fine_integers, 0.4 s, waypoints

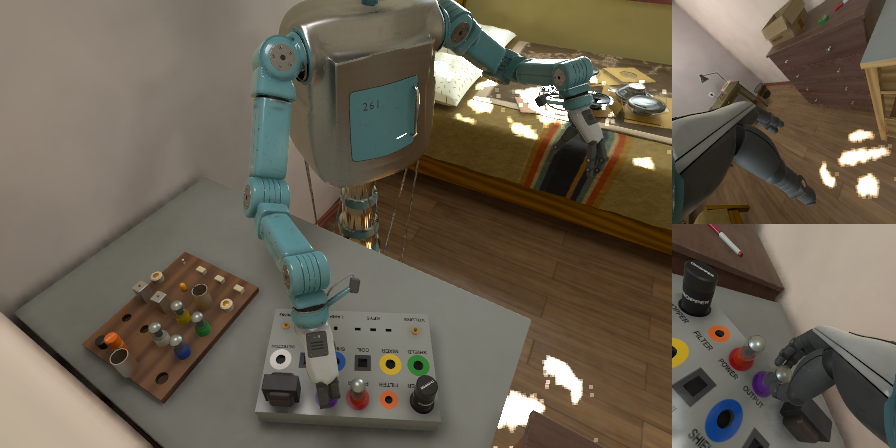R 575 -407 112, 0 1 -100, 93 -36 0, 26, tips 11 28 124, 25 67 125, 7 71 125. L 397 423 206, 0 0 -100, -100 0 0, 96, tips 15 12 123, 21 -106 124, 4 -106 125. Base. Camera 862 -518 816, -64 32 -70, 47 88 -3
57544,-40732,11219,-25843,-17806,-117,2627,1126,2765,12356,2454,6734,12469,652,7050,12520,39671,42269,20586,22213,-22215,1,9600,1513,1194,12311,2122,-10563,12425,411,-10616,12530,0,0,0

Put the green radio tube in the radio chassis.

54672,-42945,16284,-26612,-16689,-146,3690,1460,2122,12460,2414,7267,12533,653,7307,12515,39653,42286,20584,22212,-22212,-1,9600,1513,1194,12311,2122,-10563,12425,412,-10616,12530,-15,-8,-3
